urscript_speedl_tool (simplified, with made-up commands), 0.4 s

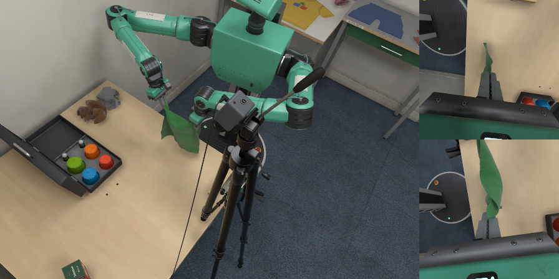R -87 1154 1002, 30 93 -21, -57 0 -82, 2. L 66 1153 893, -7 100 6, -58 1 -82, 2. Base. Camera 1418, 9 81 58, 99 -11 0

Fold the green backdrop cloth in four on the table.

right: speedl(in_tool([0.000, 0.000, 0.000, 0.00, 0.00, 0.00]), a=5)
right: rq_move(255)
left: speedl(in_tool([0.000, 0.000, 0.000, 0.00, 0.00, 0.00]), a=5)
left: rq_move(255)
set_base([0.000, 0.000, 0.000])
